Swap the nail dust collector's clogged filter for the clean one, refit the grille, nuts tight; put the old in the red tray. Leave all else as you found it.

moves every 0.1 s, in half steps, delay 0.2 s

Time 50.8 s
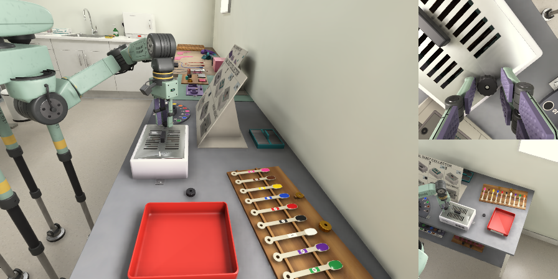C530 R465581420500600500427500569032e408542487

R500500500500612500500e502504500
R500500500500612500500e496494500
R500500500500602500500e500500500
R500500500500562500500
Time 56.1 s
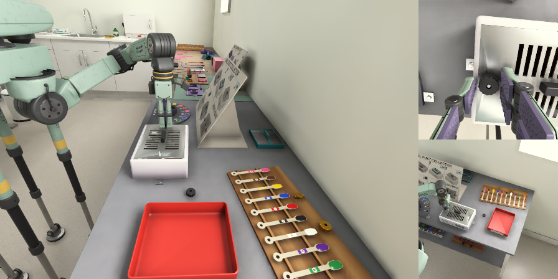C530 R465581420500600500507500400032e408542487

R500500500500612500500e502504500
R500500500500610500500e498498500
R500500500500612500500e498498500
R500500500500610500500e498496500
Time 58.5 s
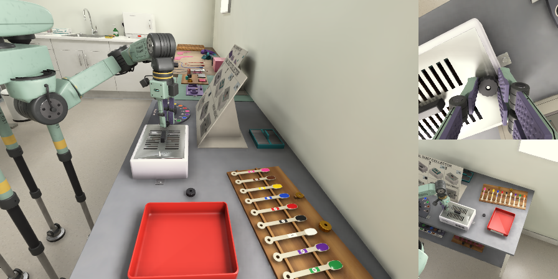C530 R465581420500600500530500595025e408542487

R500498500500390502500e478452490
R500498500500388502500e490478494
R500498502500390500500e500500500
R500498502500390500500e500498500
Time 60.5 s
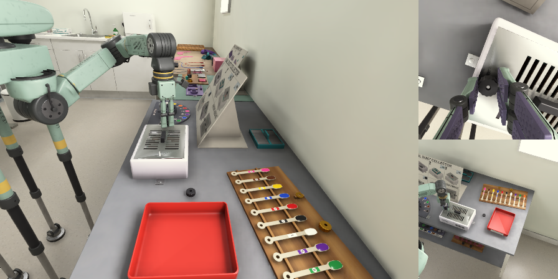C530 R465581420500600500554500416024e404533485

R498494500500390500500e496492498
R498494500500398500500e492482494
R498494500500434500500
R498494500500476500500
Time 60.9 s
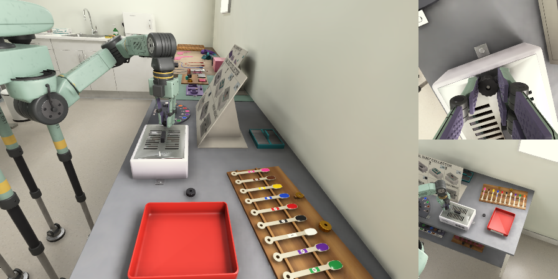C530 R465581420500600500599500483024e404533485

hold
hold
R500500500500500500500
hold
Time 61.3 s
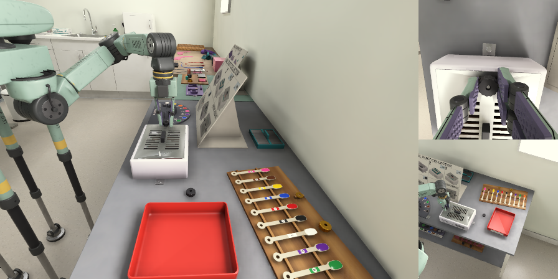C530 R465581420500600500599500513024e403531485

hold
hold
R498496500500528500510
R498496500500558500508
R498496498500584500500
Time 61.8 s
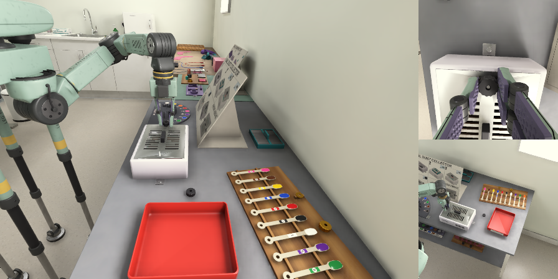C530 R465581420500600500599500513024e403531485

R500498498500602500500
R502502500500610500500
R500502500500612500500e514528504
R500500500500612500500e508516502
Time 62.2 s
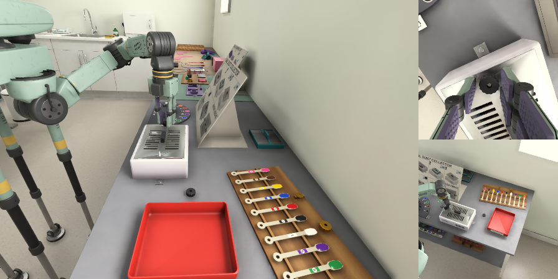C530 R465580420500600500590500456032e406538486

R500500500500610500500e500500500
R500502500500610500500e500500500
R500500500500612500500e498496500
R500500500500610500500e502504500
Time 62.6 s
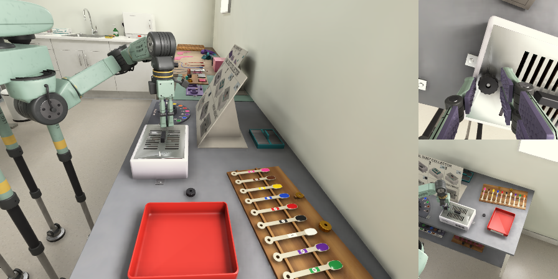C530 R465580420500600500528500404032e408542487

R500500502500610500500e500502500
R500500500500610500500e498496500
R500500500500610500500e500498500
R500500500500610500500e500500500
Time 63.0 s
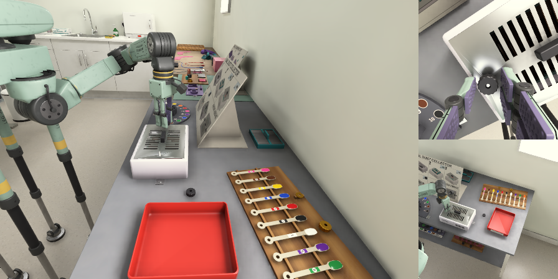C530 R465581420500600500447500415032e408542487

R500502500500612500500e502506502
R500500500500612500500e498496500
R500500500500612500500e500504502
R500500500500610500500e498498500
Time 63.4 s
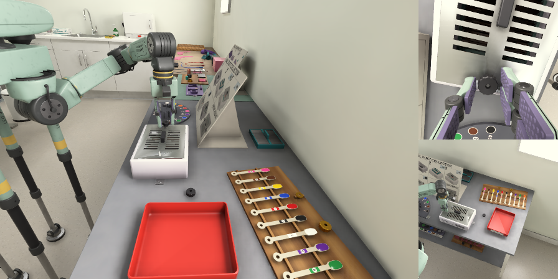C530 R465581420500600500402500481032e409542487

R500502500498612500500e500502500
R500500500500610500500e498498500
R500500500500610500500e502504500
R500500500500612500500e500500500
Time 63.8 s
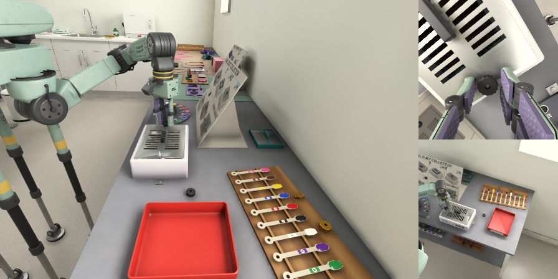C530 R465581420500600500421500561032e408542487

R500500500500612500500e498494500
R500500500500608500500e500500500
R500500500500602500500
R500502500500564500500
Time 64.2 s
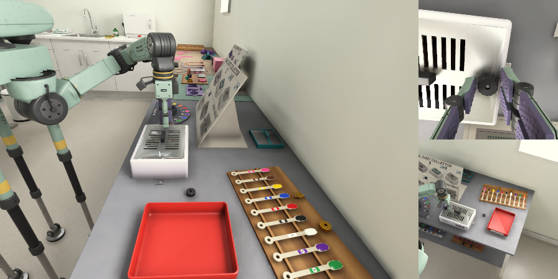C530 R465581420500600500492500600032e408542487

hold
hold
hold
R500500500500496500483
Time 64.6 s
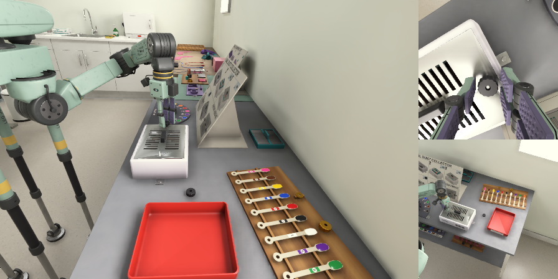C530 R465581420500600500540500592032e410545487

R500500500500490500500
R500500500500472500500
R500498500500450500500e488474498
R500498502500422500500
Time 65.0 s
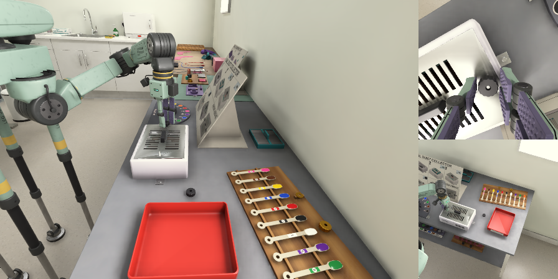C530 R465581420500600500537500593027e410545487

R500498502500400500500
R500498502500390500500e476448490
R500498502500388500500e484464492
R500498502500388500500e492480494
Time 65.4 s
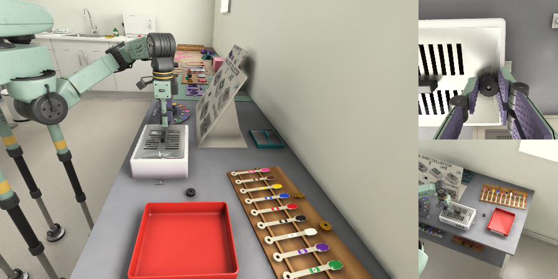C530 R465581420500600500484500599024e406538486

R500498502500386502500e500498498
R500498502500388502500e500498498
R498498502502388500500e498498500
R498496502502388500500e500500500
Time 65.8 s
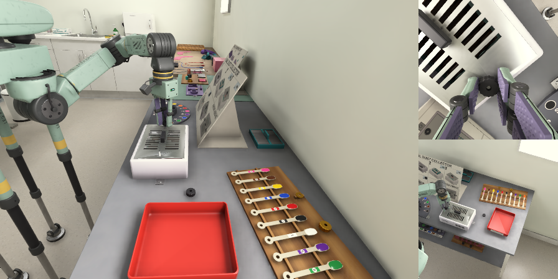C530 R465581420500600500416500554024e404534485

R498496502500388502500e498496500
R498496502500390502500e500500500
R496496502500390502500e498498500
R496496502500388500500e500498498
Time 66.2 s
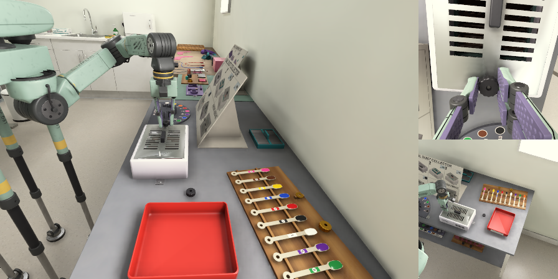C530 R465581420500600500404500473024e404533485

R496496500502388502500e502502500
R496496500500388502500e500496498
R496496500500390500500e500500500
R496496500500388500500e500496498
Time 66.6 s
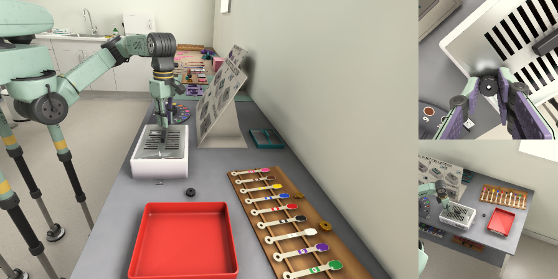C530 R465581420500600500455500411024e404534485

R496496500500390502500e500498498
R498496500500388502500e502500498
R498494498500388502500e500496498
R498494498500388500500e502500500
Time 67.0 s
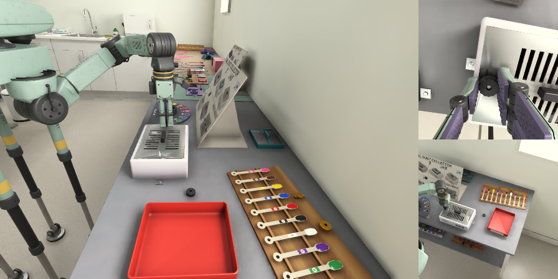C530 R465581420500600500535500406024e404533485

R498494498500388500500e500498500
R498494498500388500500e500496498
R500494498500396500500
R500494500500436500500e492482494
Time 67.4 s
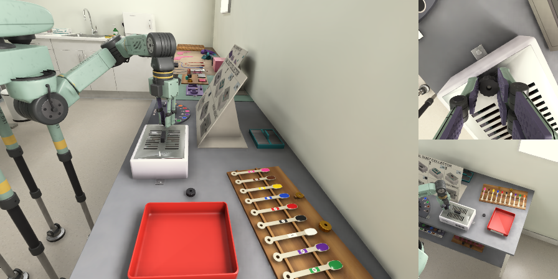C530 R465581420500600500593500464024e404533485

R500494500500478500500
hold
hold
R500500500
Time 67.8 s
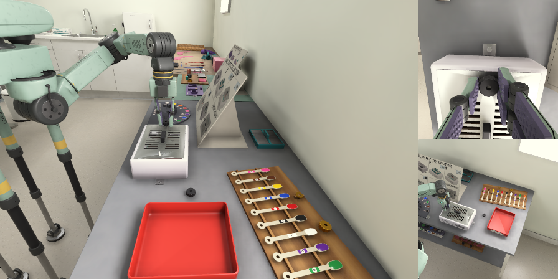C530 R465581420500600500599500513024e403531485

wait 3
R500496500500528500510
R500494500500558500508
R500494500500582500500
R500500500500600500500
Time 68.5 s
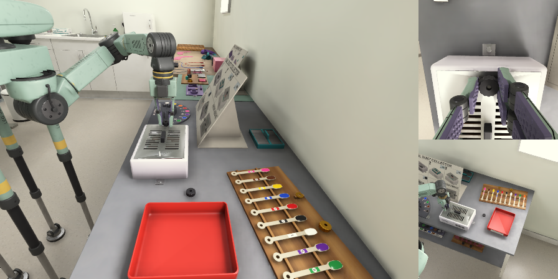C530 R465581420500600500600500504024e403532485

R500502500500608500500
R500502500500610500500e512526504
R500502500500612500500
R500500500500610500500e504506500
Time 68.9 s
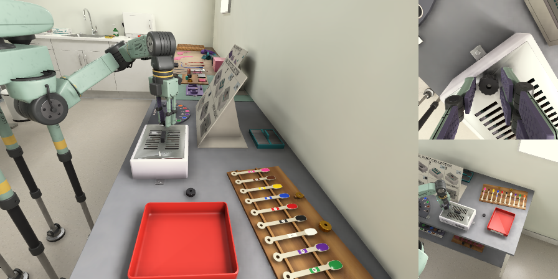C530 R465580420500600500579500439032e407540487

R500500500500610500500e498494498
R500500500500612500500e498492498
R500500500500612500500e502504500
R500500500500610500500e502502500
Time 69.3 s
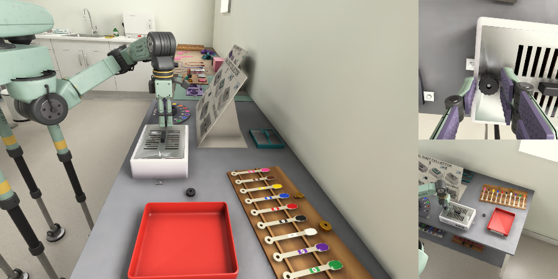C530 R465580420500600500508500400032e408542487

R500500500500612500500e498496500
R500500500500610500500e500498500
R500502500500612500500e500500500
R500502500500610500500e502504500
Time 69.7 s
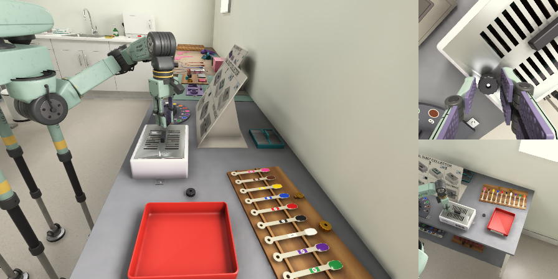C530 R465580420500600500431500427032e408542487

R500500500500612500500e498496500
R500500500500610500500e498496500
R500500500500610500500e498496500
R500500500500612500500e502506500
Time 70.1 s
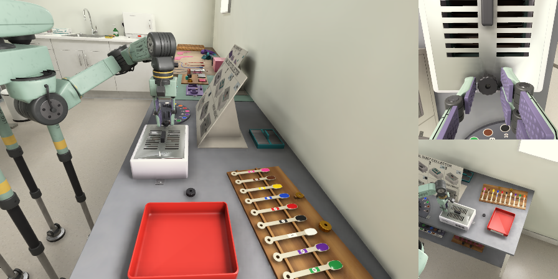C530 R465580420500600500400500503032e408542487

R500500500500610500500e500502500
R500500500500610500500e496494500
R500500500500612500500e500498500
R500500500500612500500e500500500
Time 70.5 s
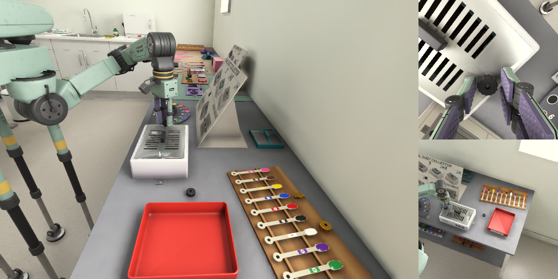C530 R465581420500600500434500576032e408542487

R500502500500612500500e504506500
R498500500500602500500
R500500500500564500500
R502502500500522500500
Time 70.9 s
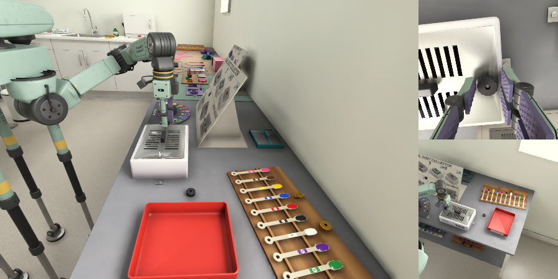C530 R465581420500600500512500599032e408542487

hold
hold
R500500500500496500483
R500500500500490500500
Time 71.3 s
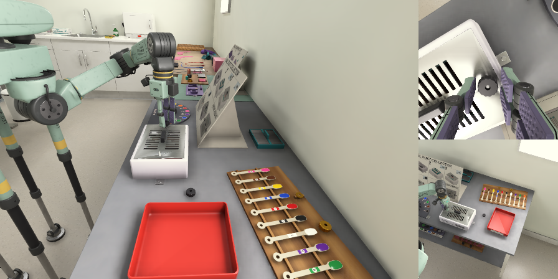C530 R465581420500600500540500592032e410546487

R500500500500472500500
R500498500500450500500
R500498500500422500500e482464496
R500498500500400500500
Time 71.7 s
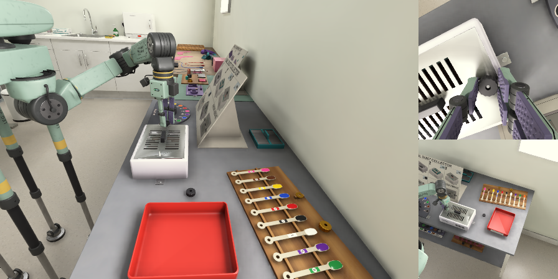C530 R465581420500600500530500595024e409544487

R500498500500392500500e474446490
R500498500500388500500e484464492
R500498500500390500500e492482496
R500498502500390502500e500500500
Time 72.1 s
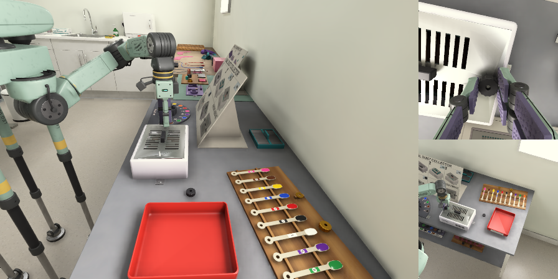C530 R465581420500600500463500593024e405535486

R500498502500388500500e500498498
R500498502500390500500e500500500
R498496502500390500500e502502500
R498496502500386500500e500498498
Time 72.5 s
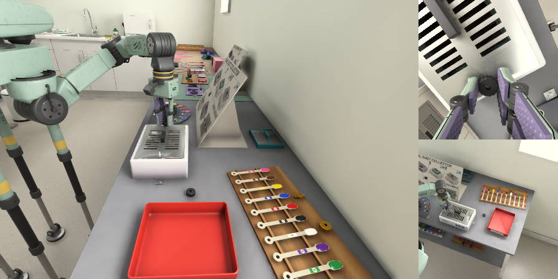C530 R465581420500600500406500535024e404534485

R498496502500390502500e502502500
R498496502500392502500e500498498
R498496502500390502500e500498498
R498496502500390500500e502502500
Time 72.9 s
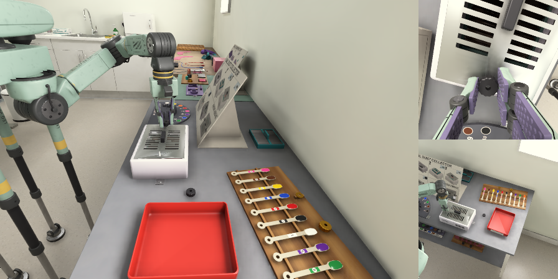C530 R465581420500600500411500454024e404534485

R498496502500388500500e500496498
R498496502500390502500e502500500
R498496502500388500500e500498498
R498496500500388500500e500498498
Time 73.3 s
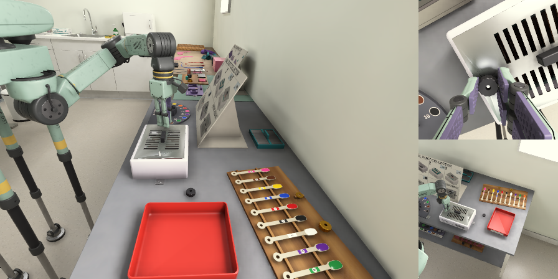C530 R465581420500600500473500404024e404533485

R498494500500388502500e502502500
R498494500500392500500e498494498
R498494500500390500500e500500500
R498494500500388502500e500498498
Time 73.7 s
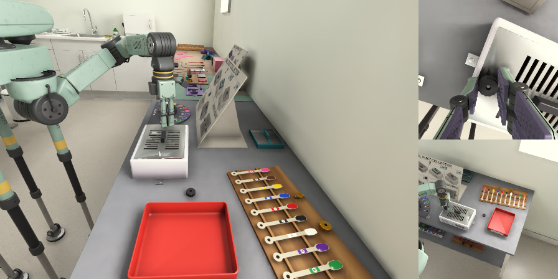C530 R465581420500600500554500416024e404534485

R498494500500392500500e500498498
R498494500500398500500
R500498500500436502500
R500500500500478502500
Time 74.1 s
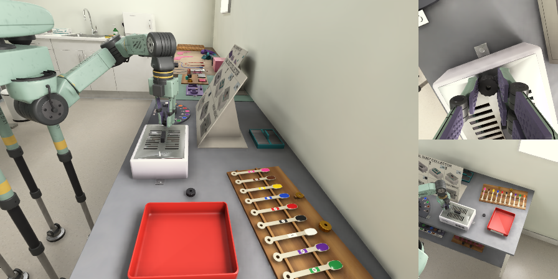C530 R465580420500600500599500483024e404533485

hold
hold
R500490500
R500480502e500498500
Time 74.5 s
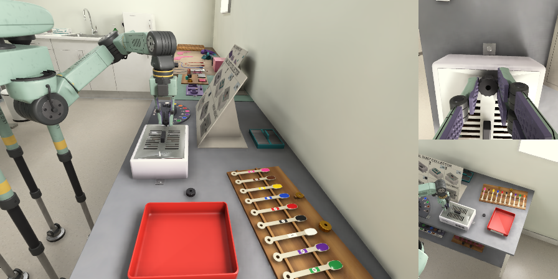C530 R465580420500600500599500511024e402530484

R500474504e500496498
R504474512e496494500
R515486536e490504508
R525506560e486518516
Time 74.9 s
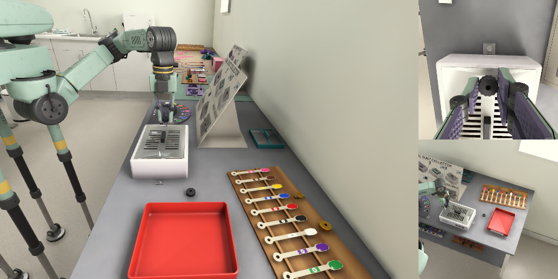C530 R465576420500600500599500511024e402530484

R529534572e486530522
R525554570e486536524
R521570558e490540524
R517576542e492540522
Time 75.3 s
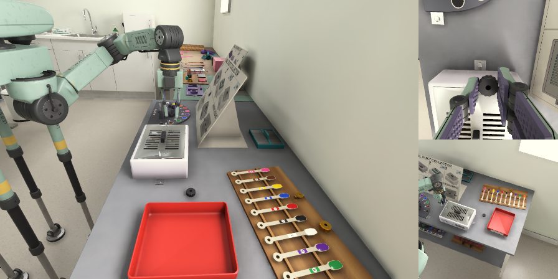C530 R469577431499600499599501511024e400533487

R510572524e496534516
R504556508e498526510
R500540502
R500528502
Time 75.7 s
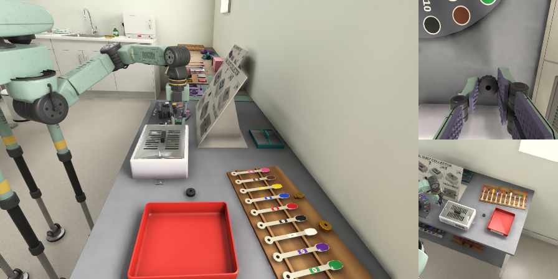C530 R473593441499600500599501511024e399541491

R500514500
hold
hold
R500500500500500500517
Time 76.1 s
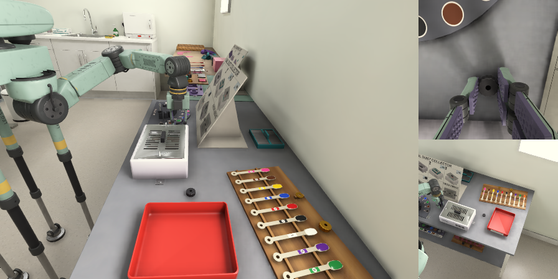C530 R473600441500600500599500511024e399544492

hold
hold
hold
hold
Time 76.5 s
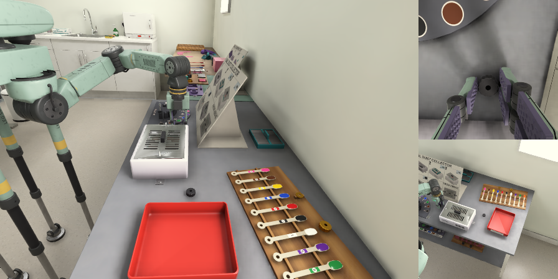C530 R473600441500600500599500511032e399544492

hold
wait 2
R500496500
R500484500e500486502
R500468500e500468502
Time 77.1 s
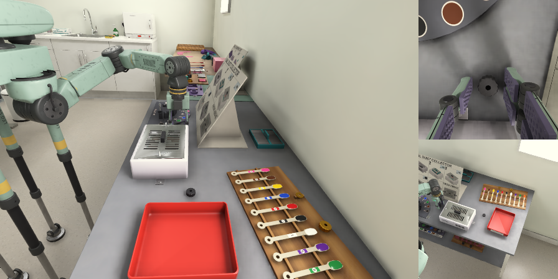C530 R473600441500600500599500511041e399544492

R500454500e498454500
R500448500e498452498
R500452500e498456500
R500458500e500458500
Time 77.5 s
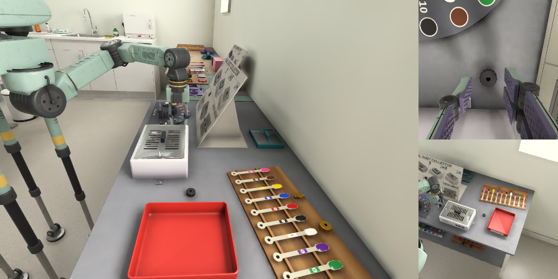C530 R473592441500600500599500511041e399538492

R500460500e500460500
R500466500e500464502
R500478498e500472502
hold
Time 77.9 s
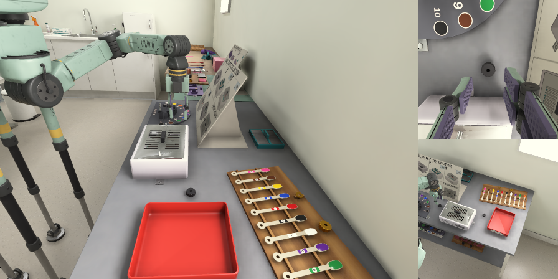C530 R473582441500600500599500511041e399529492

hold
hold
hold
hold
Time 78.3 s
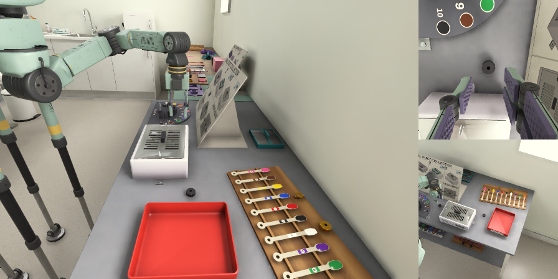C530 R473581441500600500599500511041e399525492

R500490494494524498494
R498480484488552496500
R496474472482576492500
R493476460478592488500
